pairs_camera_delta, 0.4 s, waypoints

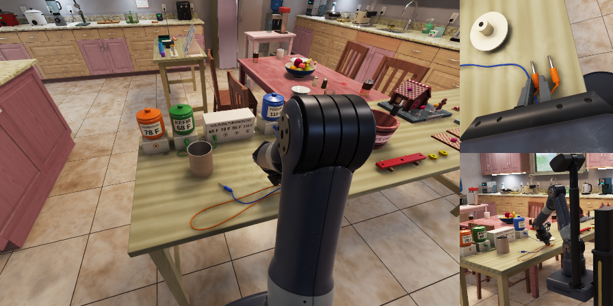R 226 118 748, 52 50 70, 37 60 -71, 14. Base. Head -14 40. Camera 588, 0 -77 -64

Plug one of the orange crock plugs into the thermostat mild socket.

position x=+0 y=-1 z=-1 grip=-5 | base forward=+0 left=+0 turn_left=+0.0 | head pan=-0.1 tilt=+0.0
